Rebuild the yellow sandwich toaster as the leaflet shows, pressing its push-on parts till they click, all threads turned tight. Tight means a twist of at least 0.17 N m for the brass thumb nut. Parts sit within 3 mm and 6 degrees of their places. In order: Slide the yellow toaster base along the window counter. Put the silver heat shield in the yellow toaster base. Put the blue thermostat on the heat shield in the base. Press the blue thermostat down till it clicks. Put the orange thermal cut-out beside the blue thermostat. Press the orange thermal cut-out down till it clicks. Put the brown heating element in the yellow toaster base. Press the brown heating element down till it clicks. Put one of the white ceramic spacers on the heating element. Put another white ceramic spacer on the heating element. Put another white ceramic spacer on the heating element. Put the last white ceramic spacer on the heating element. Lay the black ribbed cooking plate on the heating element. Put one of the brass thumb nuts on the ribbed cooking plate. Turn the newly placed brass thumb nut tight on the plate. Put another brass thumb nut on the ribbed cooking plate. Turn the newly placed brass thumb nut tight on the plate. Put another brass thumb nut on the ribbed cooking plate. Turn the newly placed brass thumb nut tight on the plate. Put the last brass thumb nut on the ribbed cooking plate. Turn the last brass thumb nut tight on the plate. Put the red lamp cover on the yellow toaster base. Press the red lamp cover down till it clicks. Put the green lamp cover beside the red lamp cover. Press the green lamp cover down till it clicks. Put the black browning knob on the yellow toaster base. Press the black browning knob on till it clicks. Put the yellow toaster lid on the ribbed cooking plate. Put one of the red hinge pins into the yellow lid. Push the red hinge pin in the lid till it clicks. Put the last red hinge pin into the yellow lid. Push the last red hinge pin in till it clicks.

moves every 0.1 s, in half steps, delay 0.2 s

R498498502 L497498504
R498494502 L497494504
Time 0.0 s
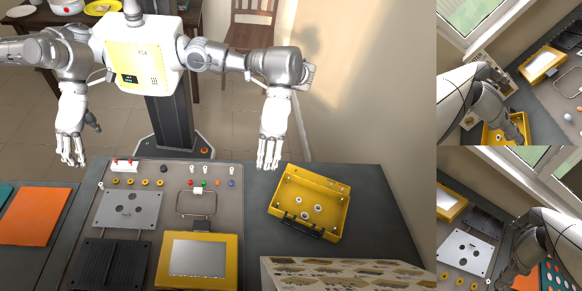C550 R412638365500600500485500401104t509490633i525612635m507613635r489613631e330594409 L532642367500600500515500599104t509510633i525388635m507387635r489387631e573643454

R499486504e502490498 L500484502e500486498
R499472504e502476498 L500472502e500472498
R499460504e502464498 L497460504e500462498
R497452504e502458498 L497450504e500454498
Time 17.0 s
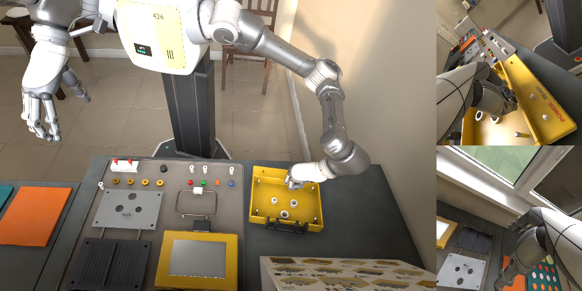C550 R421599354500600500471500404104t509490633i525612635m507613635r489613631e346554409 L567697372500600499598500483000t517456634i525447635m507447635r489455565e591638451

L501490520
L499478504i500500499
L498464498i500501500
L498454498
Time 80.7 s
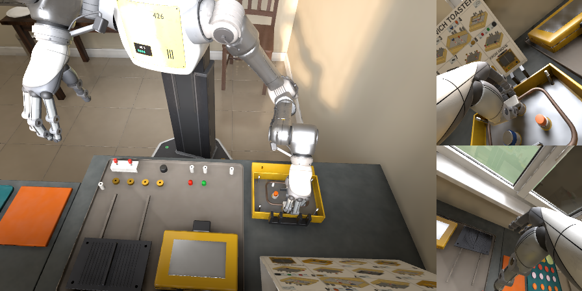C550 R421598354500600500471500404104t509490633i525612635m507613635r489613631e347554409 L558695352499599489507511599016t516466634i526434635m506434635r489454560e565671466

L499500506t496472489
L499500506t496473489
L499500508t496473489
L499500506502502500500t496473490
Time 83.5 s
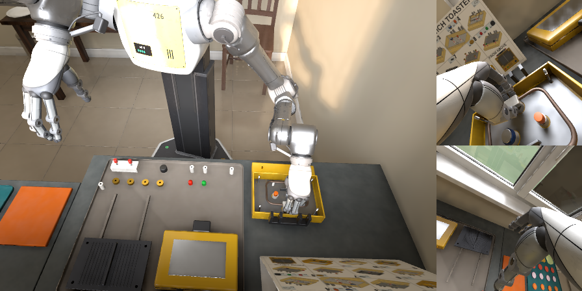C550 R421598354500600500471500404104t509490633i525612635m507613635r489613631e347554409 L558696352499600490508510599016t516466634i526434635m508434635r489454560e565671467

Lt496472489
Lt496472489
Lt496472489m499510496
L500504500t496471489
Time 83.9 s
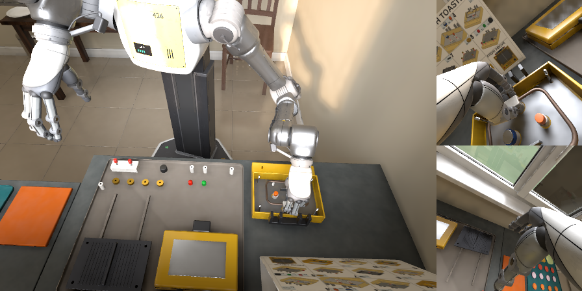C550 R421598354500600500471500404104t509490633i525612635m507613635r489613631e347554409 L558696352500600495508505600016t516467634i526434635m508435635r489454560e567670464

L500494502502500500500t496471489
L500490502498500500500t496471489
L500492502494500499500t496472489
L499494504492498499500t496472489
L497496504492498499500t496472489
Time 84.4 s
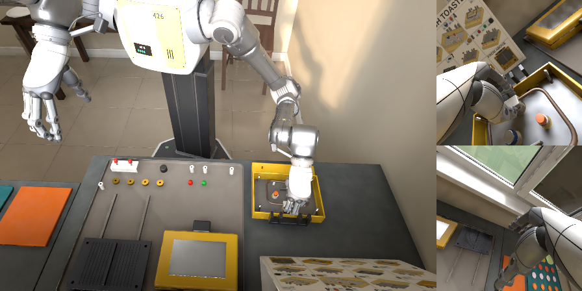C550 R421599354500600500471500404104t509490633i525612635m507613635r489613631e347554409 L558695351500600493508507599016t516467634i526434635m508434635r489454560e567670464

L498498502494498501500t496472489
L500502502496500499500t496472489
L500502500498500500500t496472489
L498502502t496472489
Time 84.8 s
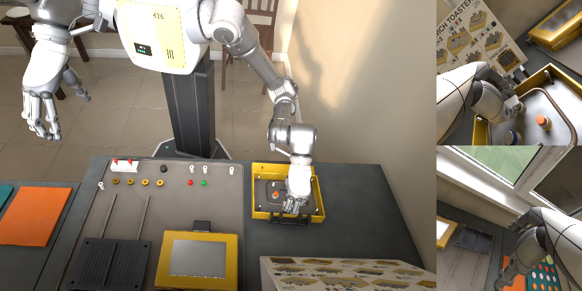C550 R421598354500600500471500404104t509490633i525612635m507613635r489613631e347554409 L558695351500599488506512599016t516466634i526434635m508434635r489454560e565671467

L497502504t496472489
L499502506t496472489
Lt496472489
L499502508t495473490m499512495
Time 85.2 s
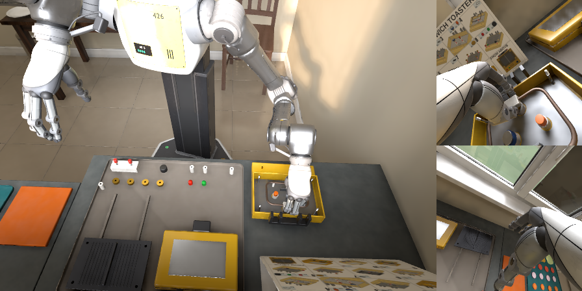C550 R421598354500600500471500404104t509490633i525612635m507613635r489613631e347554409 L558696351500599488506512599016t516466634i526434635m508434635r489454560e565671467

L499504506504500501500t495473490e497504493
L500504500510500500500t495473490
L499504496514500498500t495473490
Lt495472490
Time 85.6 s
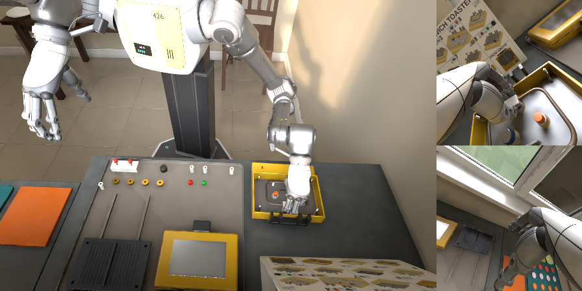C550 R421598354500600500471500404104t509490633i525612635m507613635r489613631e347554409 L558696352500599490507510599016t516466634i526434635m508434635r489454560e565672466

L500506500t496472489
Lt496471489i498511496m499510496
Lt496471489
L500502502t496471489
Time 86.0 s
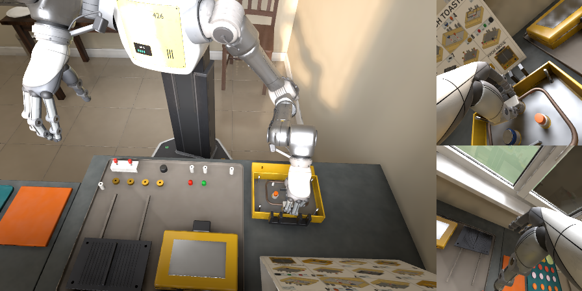C550 R421598354500600500471500404104t509490633i525612635m507613635r489613631e347554409 L558696352501600494507506600016t516467634i526434635m508435635r489454560e566671464

L500494502500500500500t496471489
L500490502498500500500t496471489
L500492502496500499500t496472489m499511495
L498494502494500499500t496472489
L497496504492500501500t495472489
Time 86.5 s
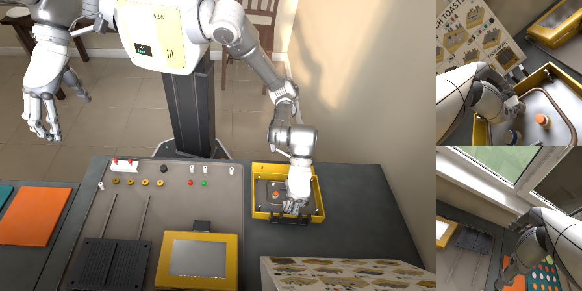C550 R421599354500600500471500404104t509490633i525612635m507613635r489613631e347554409 L558695352501600493507507600016t516466634i526434635m508434635r489454560e566671464

L498498502494500501500t495472489
L498500502t495472489
L498502502t495472489
L498502502t495472489
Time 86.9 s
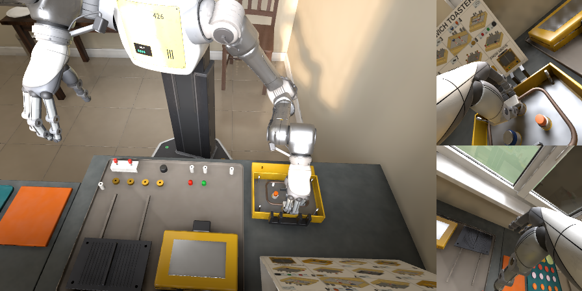C550 R421598354500600500471500404104t509490633i525612635m507613635r489613631e347554409 L558695352501599488506511599016t516466634i526434635m508434635r489454560e564672466

L500500502t495472489
L499502504t495472489
L499502506t495472489
L499502508t495473489
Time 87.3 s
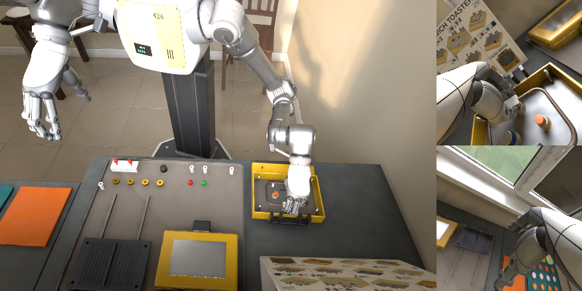C550 R421598354500600500471500404104t509490633i525612635m507613635r489613631e347554409 L558696351501599488506512599016t516466634i526434635m508434635r489454560e564672466

L499502506502500498500t495473490
L498502500510500500500t495473490m499512495
L499504496512500500500t495473490
L498504498508500499500t495473490
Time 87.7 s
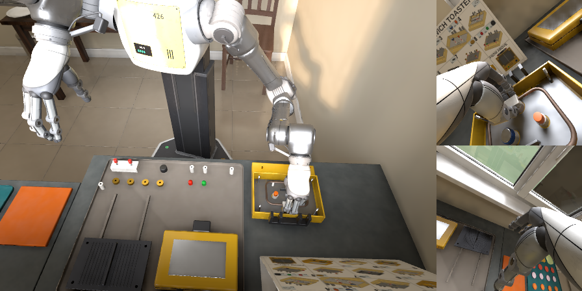C550 R421599354500600500471500404104t509490633i525612635m507613635r489613631e347554409 L558696352501599489507511599016t516466634i526433635m508433635r489454560e564672467

Lt495472489
Lt495472489
Lt495472489
L500504502500500500500t495475491i499510497m499509497
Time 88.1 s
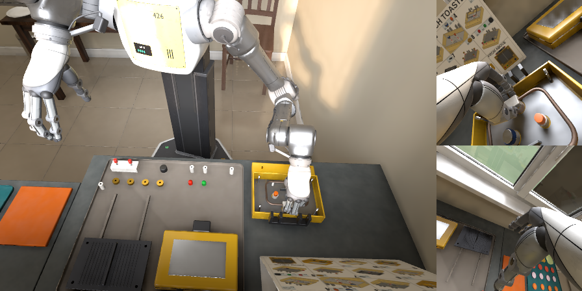C550 R421598354500600500471500404104t509490633i525612635m507613635r489613631e347554409 L558696352502600493506506600016t516467634i525434635m508434635r489454560e566671464

L501502504494500501500t494477492i499509497m499508497
L501500506490500500500t494479492i499508497
L501500506488500500500t494480493i499507498m499508497
L501500506488500500500t493481494m499508497
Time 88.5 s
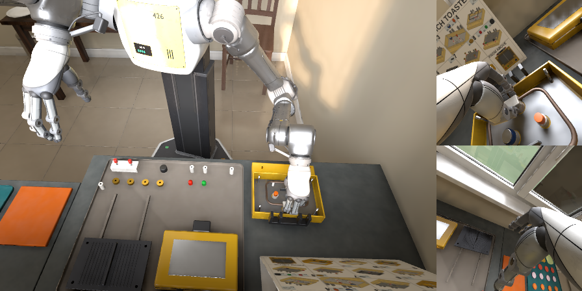C550 R421599354500600500471500404104t509490633i525612635m507613635r489613631e347554409 L558696352502599489506511599017t516466634i526434635m508433635r489454560e564672467

L501502506490500500500t493482494
L499502506494500501500t493483494
L499504504t493484495
L500502502498500500500t494485495
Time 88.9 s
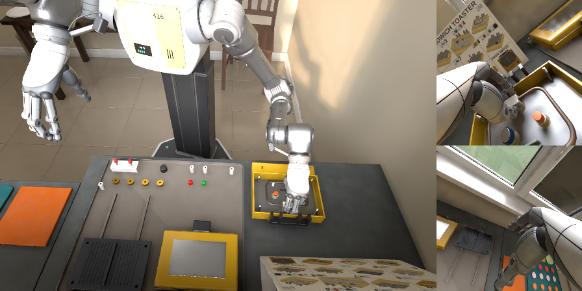C550 R421598354500600500471500404104t509490633i525612635m507613635r489613631e347554409 L558697352501598482506518598017t516465634i527432636m507432636r489454560e562673470

Lt494485495
Lt494485495
Lt494485495
Lt494485495
Lt494486496m499509496
L500498502t494487496i499508497
Lt497493498i499504499m499505498
L502498502t500499500i500501500m500501500
Lt500501500i500499500m500499500
hold
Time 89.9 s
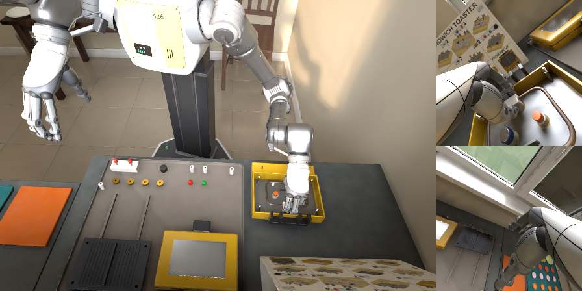C550 R421599354500600500471500404104t509490633i525612635m507613635r489613631e347554409 L558697352501598481506519598018t516466634i527431636m507432636r489454560e561674471

Lt500501500i500499500m500499500
Lm500498500
Lt499503500i500497500m500496500
Lm500495500
Lt500502500m500495500
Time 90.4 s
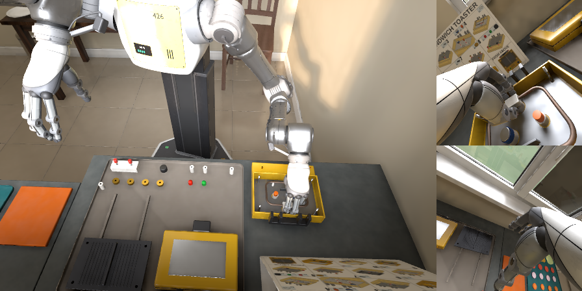C550 R421598354500600500471500404104t509490633i525612635m507613635r489613631e347554409 L558697353501598481506519598022t516468634i527429636m508430636r489454560e561674471

L498498500t500499500m500495501
L498492500m500495501
L498480500504500501500t500499500m500495501
L498476500508500501500m500496501
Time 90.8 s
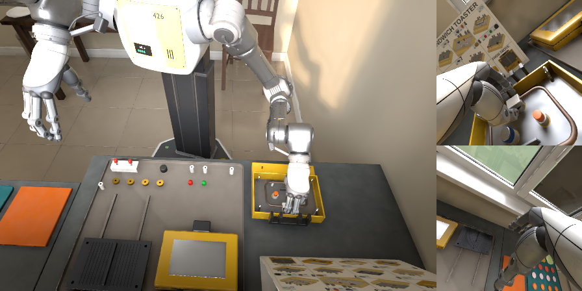C550 R421598354500600500471500404104t509490633i525612635m507613635r489613631e347554409 L558697353501598481506519598025t515469634i527427636m507429635r489454560e561674471

L496482499512500500500t500501500m500499500r500501503
L498488500514500500500t500502500i499500499m500502499r500502506
L498490500516500502500i499500500r500502508
L498490498516500502500i499500500m499502499r500502507
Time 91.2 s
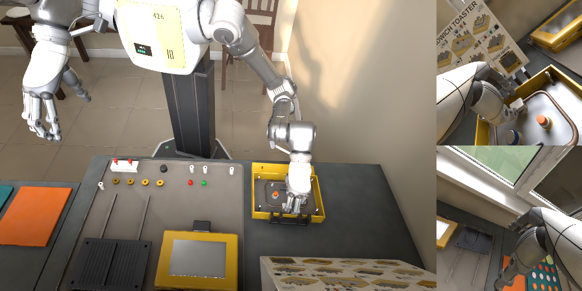C550 R421599354500600500471500404104t509490633i525612635m507613635r489613631e347554409 L558693352501599488506512599027t515469634i527427636m507424636r489454562e565672468

L496490497514500500500t500501500r500501505
L498492500510500500500m500501500
Lm500501500
Lr500500501
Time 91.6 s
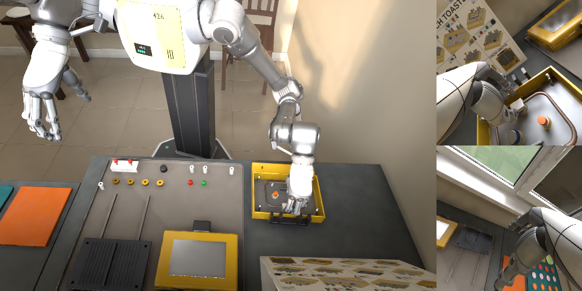C550 R421599354500600500471500404104t509490633i525612635m507613635r489613631e347554409 L558692352500600498506502600028t515471634i526427636m507427635r489457570e569668461

hold
Lt500498500i500504500m500503500
Lt501496500i500506500m500505500
hold
Lt500497500i500506500m500505500
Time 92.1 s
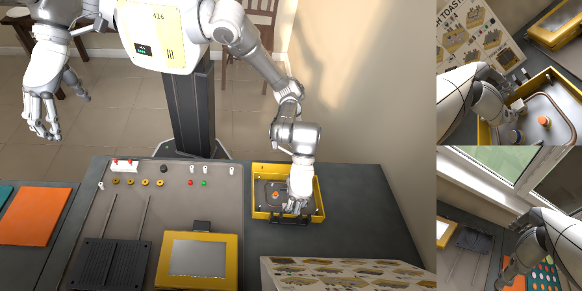C550 R421598354500600500471500404104t509490633i525612635m507613635r489613631e347554409 L558691352500600500506500600025t515470634i526429636m507429635r489457571e570668460

Lt500497501i500506500m500505500
Li500506500m500505500
Lt501496500i500506500m500505500
Lt501494500i500506500m500505500
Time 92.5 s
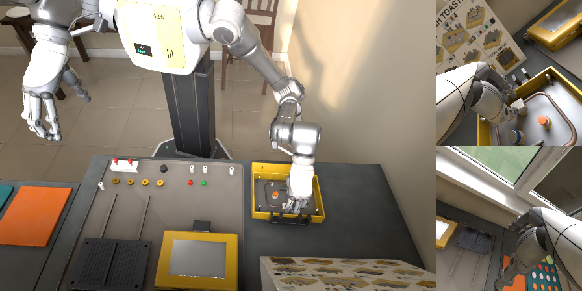C550 R421598354500600500471500404104t509490633i525612635m507613635r489613631e347554409 L558691352500600500506500600014t516466634i526437636m507435635r489457571e570668460

Lt501494500i500506500m500505500
Lt501495500m500505500
Lt501495500m500504500
Lt501495500m500503500
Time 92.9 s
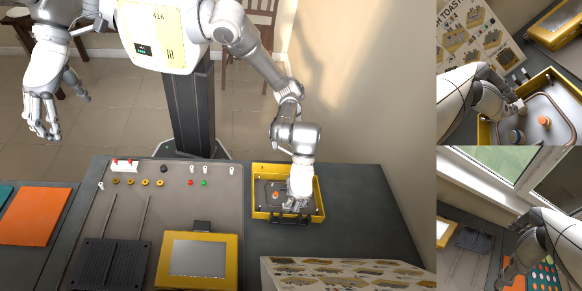C550 R421599354500600500471500404104t509490633i525612635m507613635r489613631e347554409 L558691352500600500506500600003t517461635i526443636m507441635r489457571e570668460

L498502502t500495499i499503499m500502499
L498512502t501491497i498505498m500504498r500499497
L499520504t501493497i499504498r500500497
L499522504t500497499i499502499m500502500r500500497
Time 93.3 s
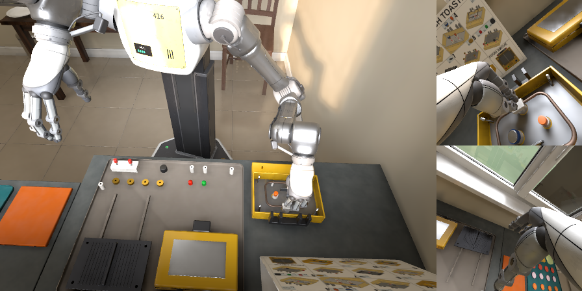C550 R421598354500600500471500404104t509490633i525612635m507613635r489613631e347554409 L558692352500600500506500600000t517456635i526445636m507445635r489457571e570668460

L498520502t500497499m500501500r500500497
L500526502t501492497i499504498m499503498
L500532502t501487495i498507497m499505497r500499497
Lt501486495m499505497r500499497
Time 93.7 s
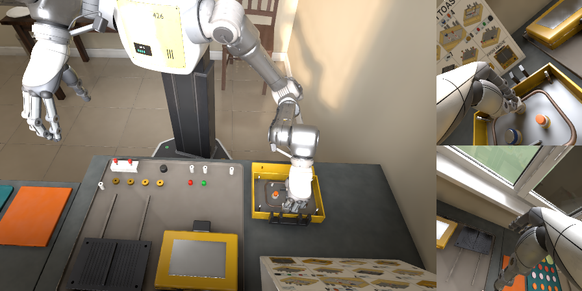C550 R421598354500600500471500404104t509490633i525612635m507613635r489613631e347554409 L558694352500600499506501600000t518456634i525446635m507446635r489456567e568669461

Lt501486495r500499497
Lt501486495r500499497
Lt501486495
L499520504t501486496r500499498
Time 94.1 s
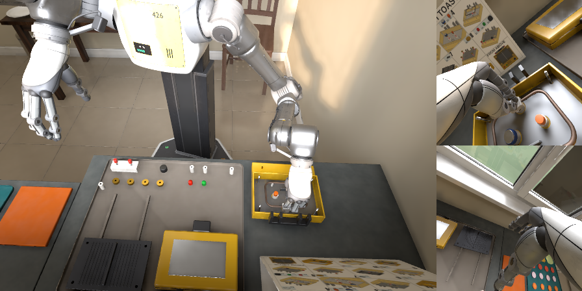C550 R420598355500600500471500404104t509490633i525612635m507613635r489613631e347554409 L558695352500600498506502600000t518456634i525446635m506448634r489455564e568669461

L497496506502504500500t501487496i499506498
L490470511502512500500t501488496m500503499r500499499
L479440519500524500500t501489496
L469430530500534500500t501491497i498505498m500501499e538460502
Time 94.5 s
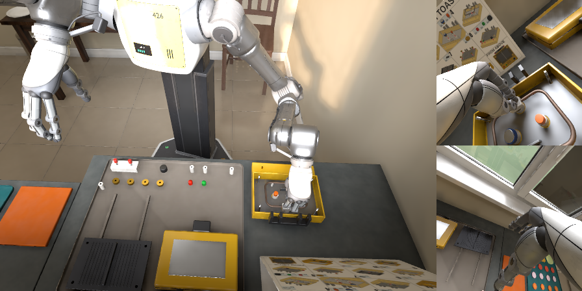C550 R421599354500600500471500404104t509490633i525612635m507613635r489613631e347554409 L558695352500600500507500600000t518454634i526445635m506448634r489454561e569668461

L464440535500538500500t499500498i500497499m501494500r500502504
L463454531500540502500t498511500i501487501m501485501r500501506
L465470529500540502500t497516501i499486500m501483502r500503508
L465480529500540500500i499488500m500487501r500502507
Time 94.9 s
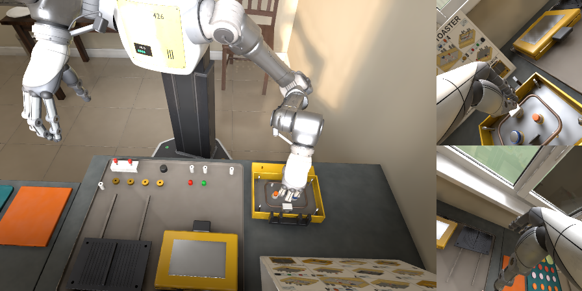C550 R421598354500600500471500404104t509490633i525612635m507613635r489613631e347554409 L552683357501600499529500596000t518454634i526444636m506446634r489454561e576661462

L463488533502540500500
L462494535502540500500
L463498533500540502500
L463498533500540502500
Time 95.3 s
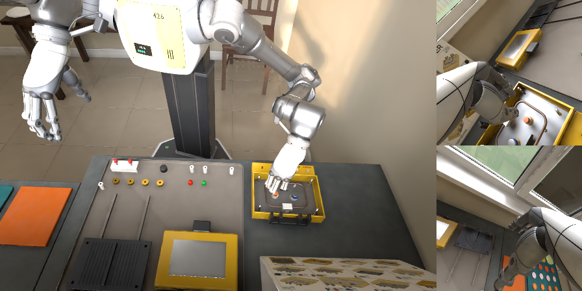C550 R421599354500600500471500404104t509490633i525612635m507613635r489613631e347554409 L545678363501600500555500583023t515469635i526430635m507429635r489457571e582654463

L463498533502540500500e509486491
L463498533502538500500e510488489
L463498531500538502500e510486487
L463498531500540502500e511486483
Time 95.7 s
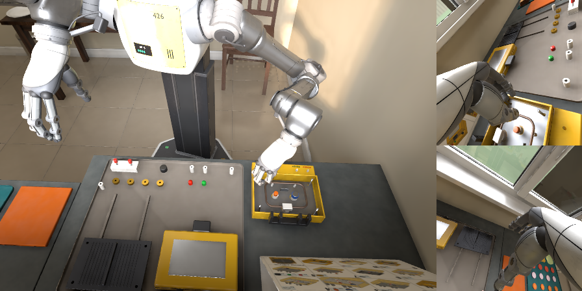C550 R421598354500600500471500404104t509490633i525612635m507613635r489613631e347554409 L537678370500600500577500563025t515470635i526429635m507428635r489457571e585650464

L463496533500540500500
L463498533502538500500
L463500531502538500500
L461502532500540500500
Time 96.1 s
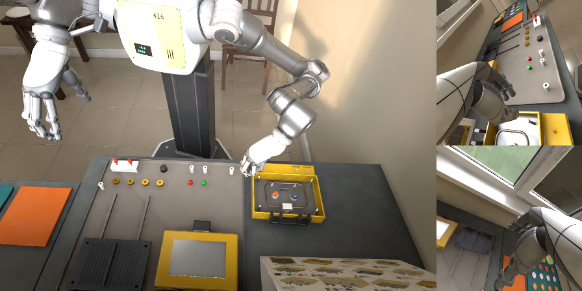C550 R421598354500600500471500404104t509490633i525612635m507613635r489613631e347554409 L529678376500600499592500539025t515470635i526429635m507428635r489457571e587647461

L460508534500540502500
L458518536502538502500
L456532538502538500500
L460542534500532500500e486520484
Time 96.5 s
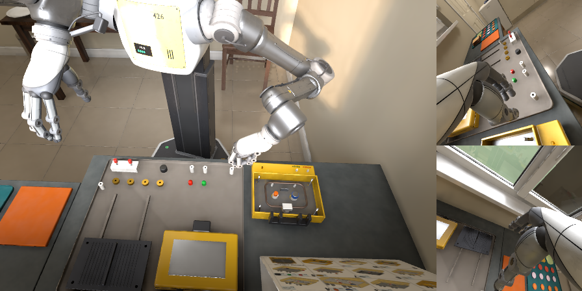C550 R421598354500600500471500404104t509490633i525612635m507613635r489613631e347554409 L521679383500600499599500510025t515470635i526429635m507428635r489457571e589645457

L472546524500522500500e484526496
L483538516500512500500
L495518507
hold
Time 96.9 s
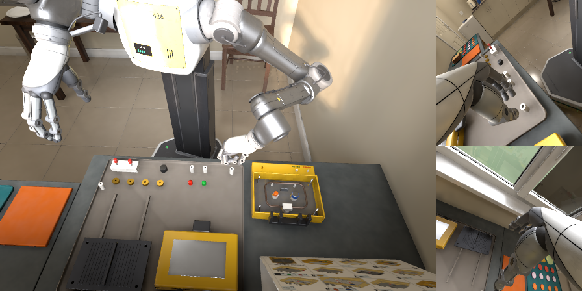C550 R421598354500600500471500404104t509490633i525612635m507613635r489613631e347554409 L513688389500600500599500487025t515470635i526429635m507428635r489457571e586648454

L500498502
hold
L498504502
L498516502
L498528502
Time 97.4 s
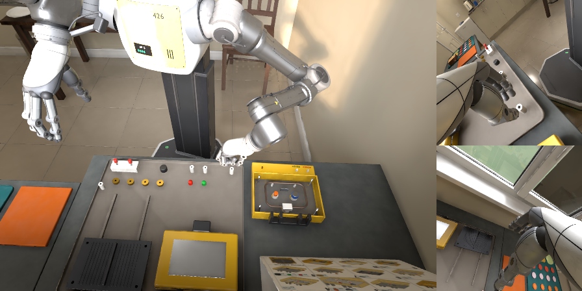C550 R421598354500600500471500404104t509490633i525612635m507613635r489613631e347554409 L513691390500600500599500485025t515470635i526429635m507428635r489457571e586649454

L498532502500498500500
L498532502
L498528502
L500520502
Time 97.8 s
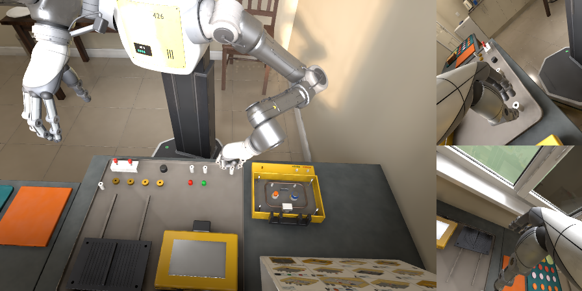C550 R421598354500600500471500404104t509490633i525612635m507613635r489613631e347554409 L512696390500600500599500486025t515470635i526429635m507428635r489457571e584651455

hold
hold
Lt501496499i500501500m500501500
Lt501493500i500505500m500505500
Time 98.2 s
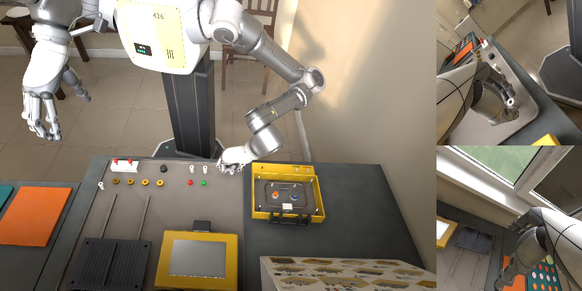C550 R421598354500600500471500404104t509490633i525612635m507613635r489613631e347554409 L512701390500600500599500486025t515470635i526429635m507428635r489457571e583653456

Lt501494500
Lt501496500i500505500m500505500
Lt501495500i500505500m500505500
Li500505500m500505500
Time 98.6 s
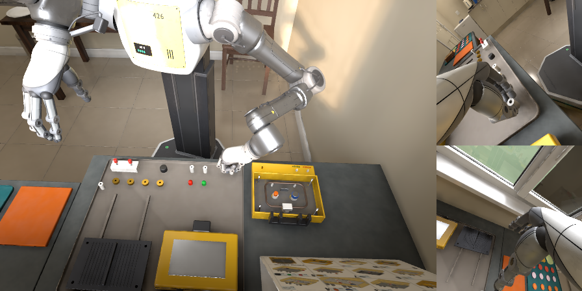C550 R421598354500600500471500404104t509490633i525612635m507613635r489613631e347554409 L512701390500600500599500486014t516464635i526433635m507433635r489457571e583653456

Lt500500499i500501500m500505500
Lm500505500
Lt501494498i499503499m500501499
Lt501488497i499506498m500501498r500499498
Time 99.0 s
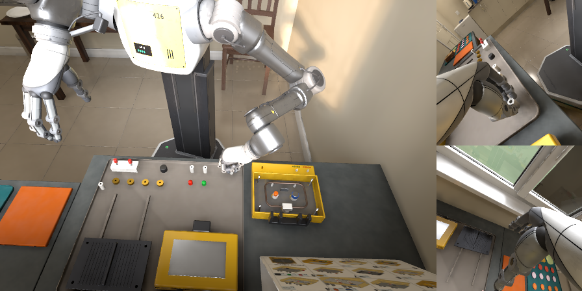C550 R421598354500600500471500404104t509490633i525612635m507613635r489613631e347554409 L512701390500600500599500486010t516463635i526436636m507438636r489457571e583653456

Lt501491499i499504499m500500499r500500497
L498484502i499505499m500502499r500500497
L498466502t501492498i499506498m500503499r500500497
L498458502t501491498i499507498r500500497e508490489
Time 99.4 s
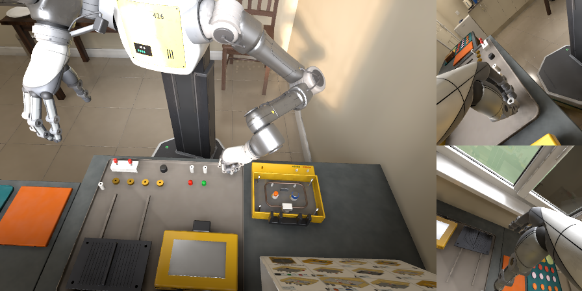C550 R421599354500600500471500404104t509490633i525612635m507613635r489613631e347554409 L512700390500600500599500486008t517461635i526435636m507438635r489457568e583652456

L499460504t501491497r500500497e505492491
L500472502t501491497r500499497
Lt501490497r500499497
Lt501490497r500499497
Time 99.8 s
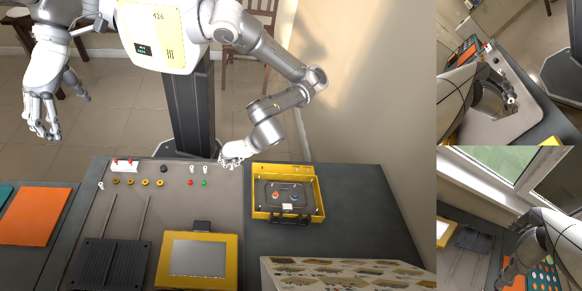C550 R421599354500600500471500404104t509490633i525612635m507613635r489613631e347554409 L512693390500600500599500486007t517461635i526436636m507438635r489457565e585651455

Lt501490497
L500496502t501490497i498508497m499504498r500499498
L502480500t501490497
L511460496t501490497r500498499
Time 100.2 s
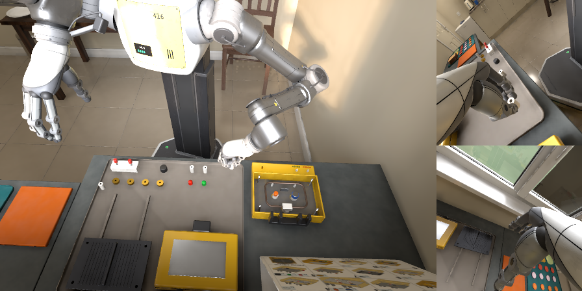C550 R421598354500600500471500404104t509490633i525612635m507613635r489613631e347554409 L513692390500600500599500486007t517460634i526436636m507438635r489455561e585650454

L534448477t501489497m500503499
L557448458t501489497
L572458442t501488496
L575472433t501488496e510474461
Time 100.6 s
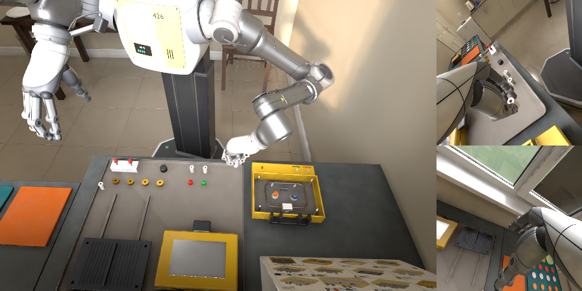C550 R421598354500600500471500404104t509490633i525612635m507613635r489613631e347554409 L518684386500600500599500486007t517461635i526436636m506439635r489453560e588646452

L576484429t501488496e503482456
L576492427t500489496i499509497m500504498
L578496427t500489496
L580498429t500489496
